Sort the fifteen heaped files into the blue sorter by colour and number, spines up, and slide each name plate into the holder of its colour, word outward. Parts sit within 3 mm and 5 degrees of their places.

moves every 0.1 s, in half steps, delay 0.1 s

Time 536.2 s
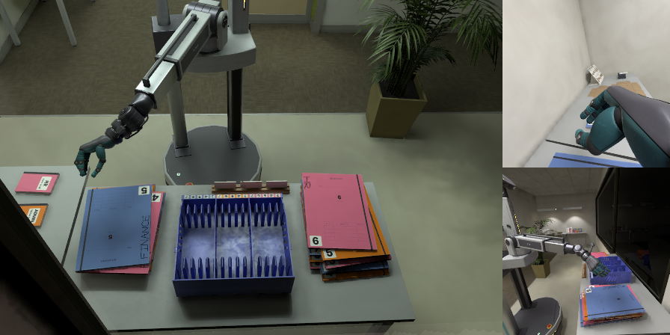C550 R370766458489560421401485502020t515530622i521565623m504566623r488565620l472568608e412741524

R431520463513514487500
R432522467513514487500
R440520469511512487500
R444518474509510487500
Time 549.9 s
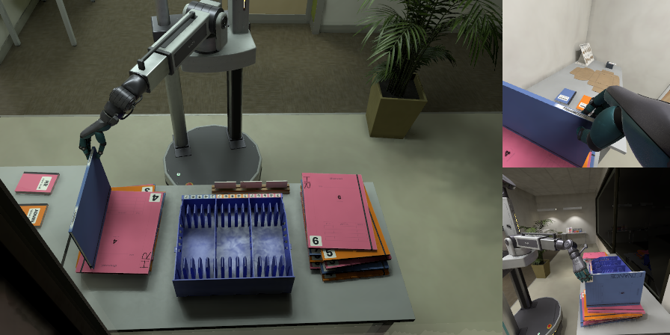C550 R368773485499588453400495493014t515535622i524564622m503563622r488563620l473573607e406731536

R508498452504496506500m501501501l499496500
R512500425507492509500m501501500l500497500
R513500409509492511500i499499500
R513500403507492513500i499498500m500501500l500499500
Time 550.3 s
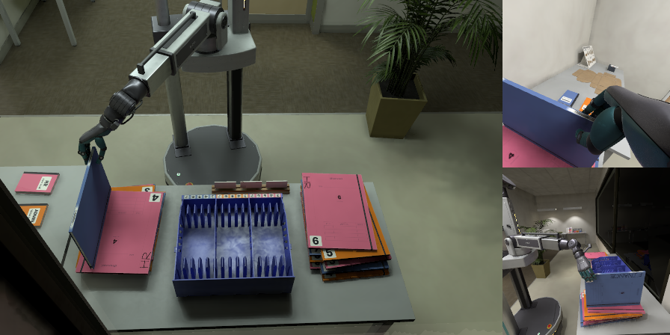C550 R369773475496590456401491490020t515531622i522567623m504564623r488565620l472568607e408732523

R513498403507490513500
R513500411507490513500i500499500
R512500421507492511500
R508500444504496506500
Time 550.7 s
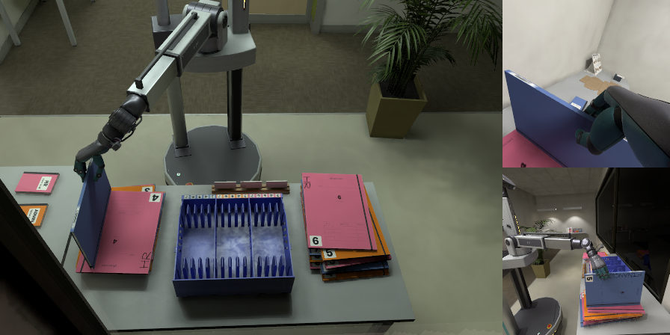C550 R371773455491592461403483482019t515531622i521565623m504565623r488566620l472568607e410732504

R504498472
hold
hold
hold
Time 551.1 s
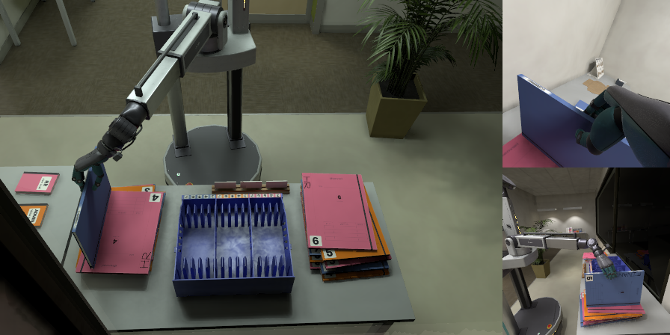C550 R372773450490592462404481481019t515530622i521565623m504565623r488566620l472568607e411732501

hold
Rt501507500i500493499m500495500r499509500l501503500
Rt505527491r500513501l501515498
Ri500493499r501518502l502516498
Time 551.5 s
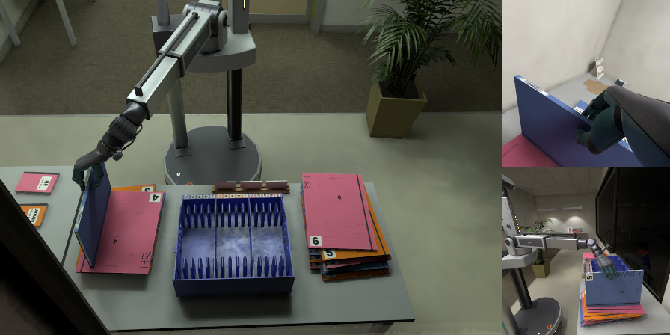C550 R372773450490592462404481481009t516537621i521561622m504561623r488573620l473572607e410732501

Rt505525488i500494498r500518500l501515497
Rt506533480i500488497r499518499l498514496
Rt506533478i499486497m500498500r498518498l496511497
Rt505530480m500495499r498517496l495511496
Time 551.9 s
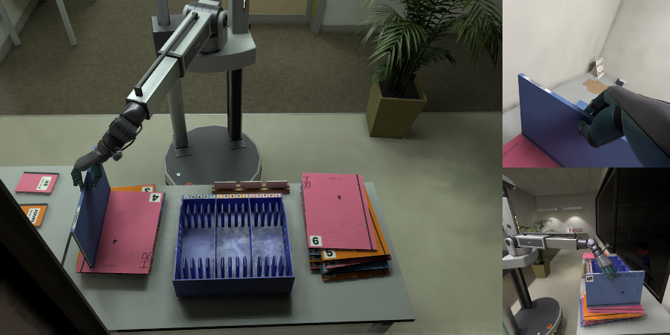C550 R372774450490592462404482481004t519547619i522567623m504564624r487595620l472592603e410733501

Rt504527481i498481495m500491497r498517495l496510495
R502498500m500488495r498517494l498506497
Rr498516492l499505497
Ri500482496m501489496r499516491l499505497
